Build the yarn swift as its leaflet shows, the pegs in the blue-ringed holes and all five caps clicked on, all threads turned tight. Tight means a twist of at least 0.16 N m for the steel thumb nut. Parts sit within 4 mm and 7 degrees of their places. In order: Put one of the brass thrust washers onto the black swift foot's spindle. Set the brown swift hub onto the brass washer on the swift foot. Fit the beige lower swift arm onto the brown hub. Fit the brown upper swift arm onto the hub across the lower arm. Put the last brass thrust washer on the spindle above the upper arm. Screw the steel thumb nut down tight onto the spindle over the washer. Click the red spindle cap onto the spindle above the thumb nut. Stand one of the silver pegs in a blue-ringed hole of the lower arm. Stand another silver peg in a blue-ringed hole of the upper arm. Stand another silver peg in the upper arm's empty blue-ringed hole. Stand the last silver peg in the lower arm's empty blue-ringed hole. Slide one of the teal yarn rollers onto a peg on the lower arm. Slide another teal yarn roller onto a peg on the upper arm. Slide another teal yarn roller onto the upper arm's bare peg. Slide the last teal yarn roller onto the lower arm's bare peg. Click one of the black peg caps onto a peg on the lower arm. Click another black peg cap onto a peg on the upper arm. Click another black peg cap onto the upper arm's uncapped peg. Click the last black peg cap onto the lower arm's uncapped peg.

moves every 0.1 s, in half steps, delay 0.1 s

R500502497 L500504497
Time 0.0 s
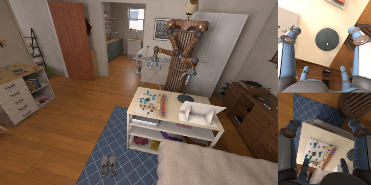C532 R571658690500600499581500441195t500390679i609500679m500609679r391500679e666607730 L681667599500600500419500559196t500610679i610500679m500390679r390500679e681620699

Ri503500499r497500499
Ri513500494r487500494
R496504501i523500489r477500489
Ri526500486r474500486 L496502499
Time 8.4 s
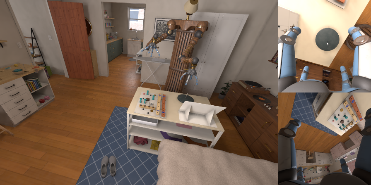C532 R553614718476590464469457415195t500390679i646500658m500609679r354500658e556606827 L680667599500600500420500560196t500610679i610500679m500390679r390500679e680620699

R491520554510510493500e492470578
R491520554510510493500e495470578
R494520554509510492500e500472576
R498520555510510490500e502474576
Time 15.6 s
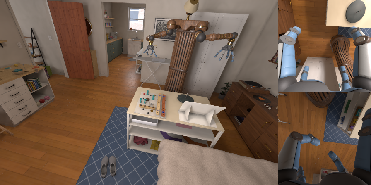C532 R560633782500600500428500431047t500467663i645500659m500533663r355500658e561574882 L801597647500600500419500442196t500610679i610500679m500390679r390500679e699539639

hold
hold
hold
L500506492
hold
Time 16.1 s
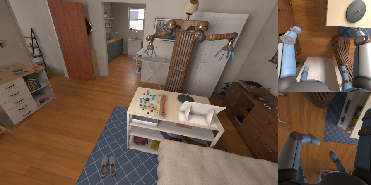C532 R560633782500600500428500431047t500467663i645500659m500533663r355500658e561574882 L801597647500600500419500442196t500610679i610500679m500390679r390500679e698539639

hold
hold
B501499501
B503496507
B506492516
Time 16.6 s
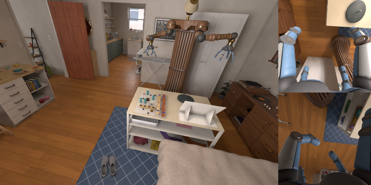C532 R560633781500600500428500431047t500467663i645500659m500533663r355500658e559574880 L801597647500600500419500442196t500610679i610500679m500390679r390500679e699539639

B510488526
B513485535
B516481545
B519478553
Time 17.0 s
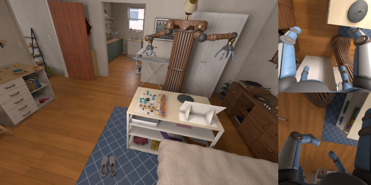C532 R554633769500600499434500425047t500467663i645500659m500533663r355500658e542574863 L806596656500600500424500435196t500610679i610500679m500390679r390500679e706539639

B522476561
B524476568
B526475574
B528473577
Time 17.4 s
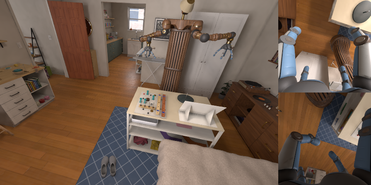C532 R546633739500600500449500414047t500467663i645500659m500533663r355500658e516574828 L814597675500600500438500422196t500610679i610500679m500390679r390500679e721540641

B532472582
B533472584
B530469581
B530467579
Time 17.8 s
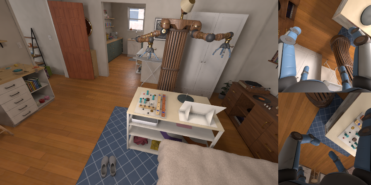C532 R550631701499600500472499404047t500467663i645500659m500533663r355500658e496575776 L826598705499600499459499409196t500610679i610500679m500390679r390500679e734540646

B528466577
B526468574
B524472571
B523475566
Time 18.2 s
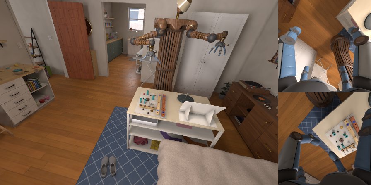C532 R554633663501600500495500400047t500467663i645500659m500533663r355500658e487574727 L821596729501600500481501402196t500610679i610500679m500390679r390500679e749540654

B520477560
B518479552
B516482544
B513485535
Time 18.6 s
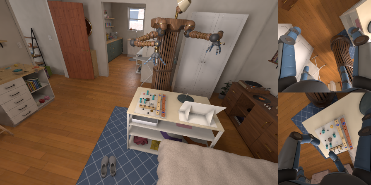C532 R568633639500600500512500401047t500467663i645500659m500533663r355500658e489574691 L819597751500600500498500400196t500610679i610500679m500390679r390500679e759540662

B510488526
B506492517
L510506504
hold
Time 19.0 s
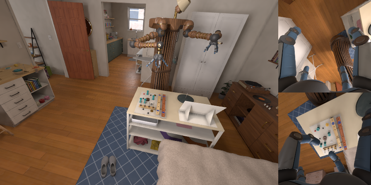C532 R573633628500600500519500402047t500467663i645500659m500533663r355500658e490574679 L816597758500600500505500400196t500610679i610500679m500390679r390500679e762540665

hold
hold
hold
hold
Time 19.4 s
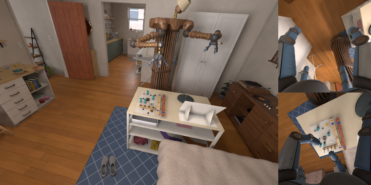C532 R573632629500600500519500402047t500467663i645500659m500533663r355500658e490574680 L816597759500600500505500400196t500610679i610500679m500390679r390500679e762540665

R501504496 L499504493
R504508499e478498552 L501510496e534490523
R501516499e478506552 L504518499e538498524
R501524499e478514552 L506524500e538506524
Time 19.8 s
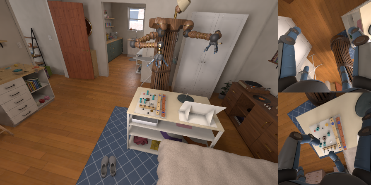C532 R573634629500600500519500402047t500467663i645500659m500533663r355500658e490576680 L816598758500600500505500400196t500610679i610500679m500390679r390500679e761542665

R501530496e480522551 L506530500e538512524
R501538496e480528551 L504540499e538518524
R501544496e480534551 L503546497e537526523
R501550496e481538552 L503550497e537530523
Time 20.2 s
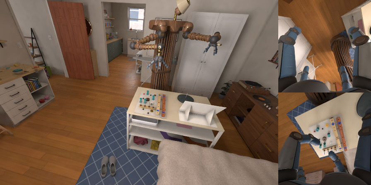C532 R573641629500600500519500402047t500467663i645500659m500533663r355500658e490584680 L816605758500600500505500400196t500610679i610500679m500390679r390500679e761550665

R500556494e481542555 L504558499e537532523
R500554497e480540554 L504556499e537532523
R500550497e480538551 L504550499e537530523
R501548496e481536549 L504548499e537530523
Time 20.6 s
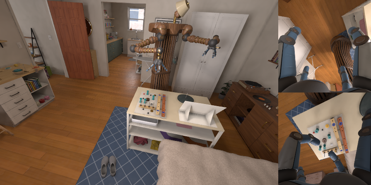C532 R573652629500600500519500402047t500467663i645500659m500533663r355500658e490594680 L816616758500600500505500400196t500610679i610500679m500390679r390500679e761560665

R501544496e481534549 L504544499e537526523
R501542496e481532549 L503544497e535524521
R500542497e480530548 L503542497e534522523
R500544497e480532548 L504544499e535526521
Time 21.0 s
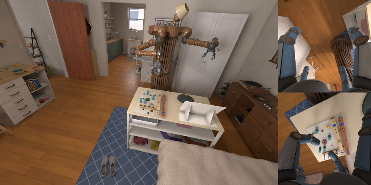C532 R573661629500600500519500402047t500467663i645500659m500533663r355500658e490603681 L816626758500600500505500400196t500610679i610500679m500390679r390500679e761569665

R500546497e480536548 L504548499e535528521
R501544496e481536547 L504546499e535528521
R501544496e481536547 L504546499e534528523
R501548496e481536547 L504548499e534528523
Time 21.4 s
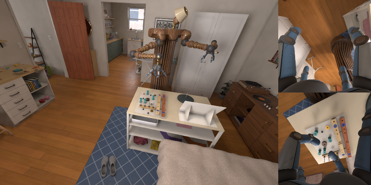C532 R573671629500600500519500402047t500467663i645500659m500533663r355500658e490613681 L816635758500600500505500400196t500610679i610500679m500390679r390500679e762579665

R500550497e483538548 L503550497e532528521
R500544497e481536547 L503546497e532526521
R501544499e483534545 L504544499e534528523
R503544497e481532544 L504542499e534526523
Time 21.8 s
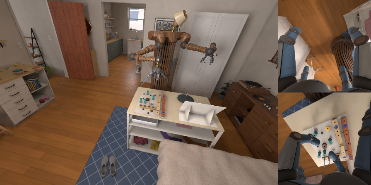C532 R573680629500600500519500402047t500467663i645500659m500533663r355500658e490623681 L816645758500600500505500400196t500610679i610500679m500390679r390500679e762588665

R501544496e483534545 L504546499e532526521
R501542496e483532545 L503544497e532524521
R500540497e481530544 L501540499e532522521
R500544497e481532544 L503544500e532524521
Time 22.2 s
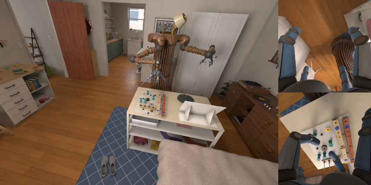C532 R573689629500600500519500402047t500467663i645500659m500533663r355500658e490631681 L816654758500600500505500400196t500610679i610500679m500390679r390500679e762597665

R500548497e483536545 L504550499e532528521
R501544496e484536544 L503546497e531528520
R501540496e483532542 L503542497e531524520
R500542497e483532542 L504542499e532524521
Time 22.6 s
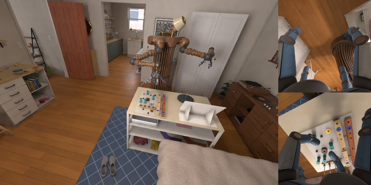C532 R573698629500600500519500402047t500467663i645500659m500533663r355500658e490641681 L816663758500600500505500400196t500610679i610500679m500390679r390500679e762606665

R501544499e483534542 L504544499e532526521
R501544499e483534542 L504546499e531526520
R500544497e484534541 L503546497e531526520
R501542496e483534539 L501542499e531524520
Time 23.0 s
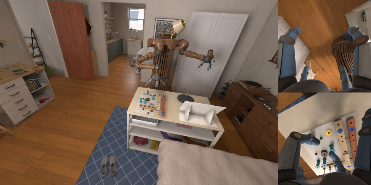C532 R573707629500600500519500402047t500467663i645500659m500533663r355500658e490650681 L816672758500600500505500400196t500610679i610500679m500390679r390500679e762616665

R501536496e483530537 L501536499e531522520
R500528497e483522539 L504528499e531514520
R500520497e484512541 L504520499e531502520
R501512499 L504514499
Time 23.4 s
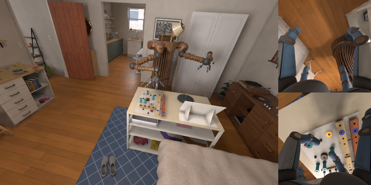C532 R573714629500600500519500402047t500467663i645500659m500533663r355500658e490656681 L816678758500600500505500400196t500610679i610500679m500390679r390500679e762622665

hold
hold
hold
R509514489e483476523
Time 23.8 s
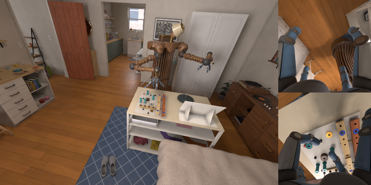C532 R573715629500600500519500402047t500467663i645500659m500533663r355500658e490657681 L816679758500600500505500400196t500610679i610500679m500390679r390500679e762622665

R517528480e484462504
R523544475e493482501
R524556473
R520566480
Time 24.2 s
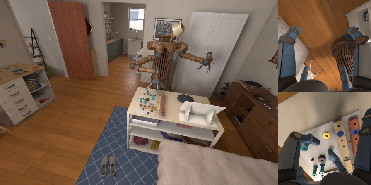C532 R578723625500600500519500402047t500467663i645500659m500533663r355500658e492655674 L816679758500600500505500400196t500610679i610500679m500390679r390500679e762623665

R511568489
R504562493
R503552497
R501540499
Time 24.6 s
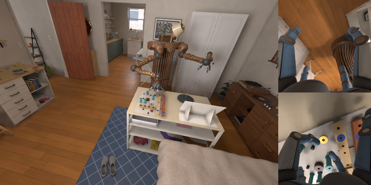C532 R579736624500600500519500402047t500467663i645500659m500533663r355500658e495662675 L816679758500600500505500400196t500610679i610500679m500390679r390500679e762623665

R500530497
R500522497
R500516497
R500510497
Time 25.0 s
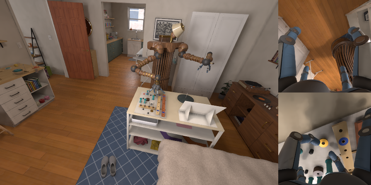C532 R579741624500600500519500402047t500467663i645500659m500533663r355500658e495665676 L816679758500600500505500400196t500610679i610500679m500390679r390500679e762623665

R500506497
hold
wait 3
R500506497
hold
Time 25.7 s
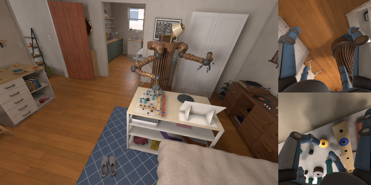C532 R579741623500600500519500402047t500467663i645500659m500533663r355500658e495665676 L816679758500600500505500400196t500610679i610500679m500390679r390500679e762623665

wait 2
R501504499
R499508501
R497512503
R499514501
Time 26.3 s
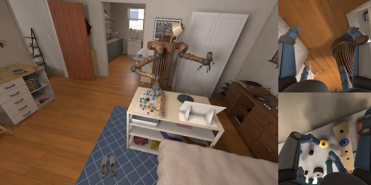C532 R579742624500600500519500402047t500467663i645500659m500533663r355500658e495665677 L816679758500600500505500400196t500610679i610500679m500390679r390500679e762623665

R500512500
R500512500
R501514499
R500514497
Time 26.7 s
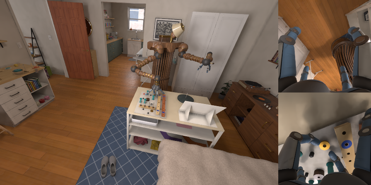C532 R578744625500600500519500402047t500467663i645500659m500533663r355500658e495666678 L816679758500600500505500400196t500610679i610500679m500390679r390500679e762623665

R500514497
R500512497
R500510497
R500510497
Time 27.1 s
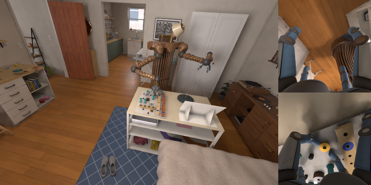C532 R578746625500600500519500402047t500467663i645500659m500533663r355500658e495667678 L816679758500600500505500400196t500610679i610500679m500390679r390500679e762623665

R501510499
R500508497
R501510496e481484527
R501512496e481484527
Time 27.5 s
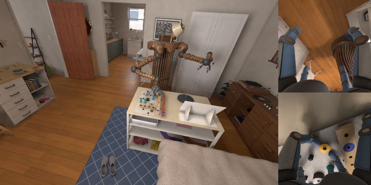C532 R578747625500600500519500402047t500467662i645500659m500533662r355500658e496667678 L816679758500600500505500400196t500610679i610500679m500390679r390500679e762623665

R501502499t500499501e483494537 L501502496
hold
hold
hold
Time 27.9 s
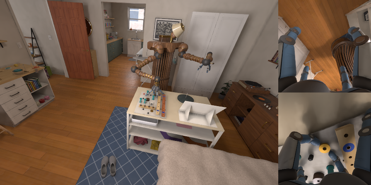C532 R579747625500600500519500402047t500467663i645500659m500533663r355500658e496668678 L816679758500600500505500400196t500610679i610500679m500390679r390500679e762623665

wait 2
Rt500504500m500496500
R501504496m500495500
R501506496m500495500
Rt500503500m500495500
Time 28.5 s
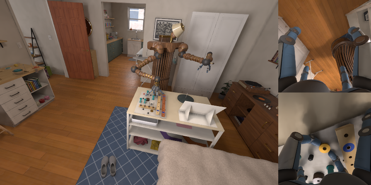C532 R579747625500600500519500402040t500470663i645500659m500530663r355500658e496668678 L816679758500600500505500400196t500610679i610500679m500390679r390500679e762623665

R500504497501498501500t500505500m500495500
Rm500495500
R500504497500500500500t500504500m500495500
Rt500501499i501500499m500498499
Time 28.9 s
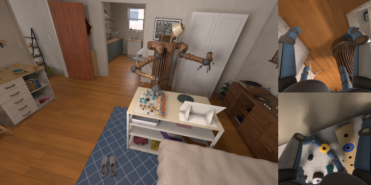C532 R579747625500600500520500402032t500474663i645500659m500525663r355500658e496667678 L816679758500600500505500400196t500610679i610500679m500390679r390500679e762623665

Rt500502498i498500501m500496497r502500502 L501504499
R500506497t500504496i494500505m500493494r507500506
Ri492500507m500493495r510500508
Rt500505497i493500505m500493496r509500507
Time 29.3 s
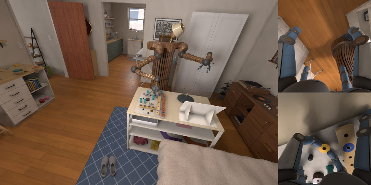C532 R579747625500600500520500402030t500475662i639500664m500524662r359500662e496667678 L816679758500600500505500400196t500610679i610500679m500390679r390500679e762623665

Rt500505498i492500506r508500506
Rr508500506
Ri492500506r508500506
R500500497
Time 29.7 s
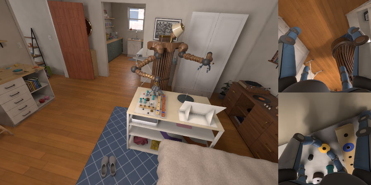C532 R579747625500600500520500402030t500475662i637500666m500524662r363500665e496667678 L816679758500600500505500400196t500610679i610500679m500390679r390500679e762623665

R500486497
R507468496
R520448494
R540436492
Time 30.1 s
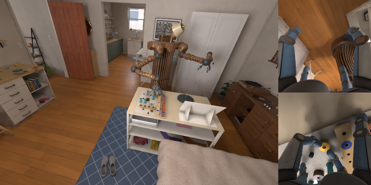C532 R580741625500600500520500402029t500475662i630500671m500524662r369500670e496665675 L816679758500600500505500400196t500610679i610500679m500390679r390500679e762623665

R562438486
R579444483
R589452482e534490435
R593460481e541492431
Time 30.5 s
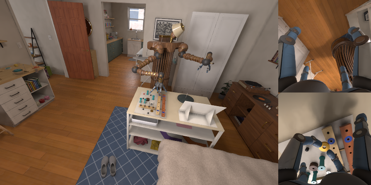C532 R594727622500600500519500402029t500475662i629500671m500524662r370500670e504664659 L816679758500600500505500400196t500610679i610500679m500390679r390500679e762623665

R596466481e546480427
R599470481e549456418
R601474479e554460421
R601478479e564482434
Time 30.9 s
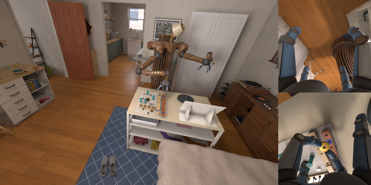C532 R615719618499600500519500402029t500475662i629500671m500524662r370500670e520659638 L816679758500600500505500400196t500610679i610500679m500390679r390500679e762623665

R601480479e568492444
R602480481e571492447
R602480481e575486448
R601480479e571452444
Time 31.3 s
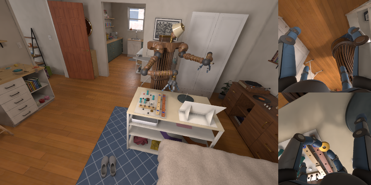C532 R637714615499600501519501402029t500475662i629500671m500524662r370500670e540657623 L816680758500600500505500400196t500610679i610500679m500390679r390500679e762623665

R601482479e574444447
R602482481e575460457
R602484481e579476467
R599484481e579478472
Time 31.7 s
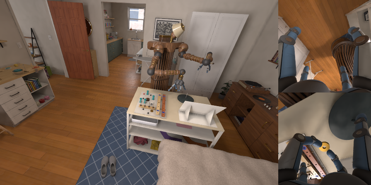C532 R659710611499600500519501402029t500475662i629500671m500524662r370500670e562649612 L816680758500600500505500400196t500610679i610500679m500390679r390500679e762622665

R598488479e576480478
R593490481e572478482
R586494482
R575500485
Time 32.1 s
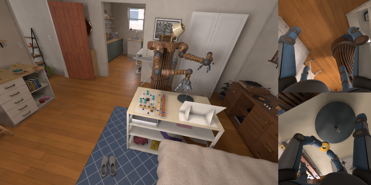C532 R680706607499600501519501402029t500475662i629500671m500524662r370500670e582646608 L816680758500600500505500400196t500610679i610500679m500390679r390500679e762623665

R562508486
R547514488
R528522492
R513526493
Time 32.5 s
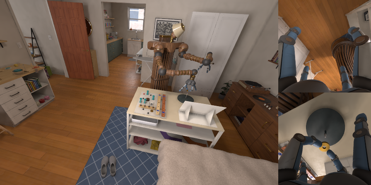C532 R693708605499600501519501402029t500475662i629500671m500524662r370500670e592647608 L816680758500600500505500400196t500610679i610500679m500390679r390500679e762622665

R503522494
R501514496
R500510497
Re484486496
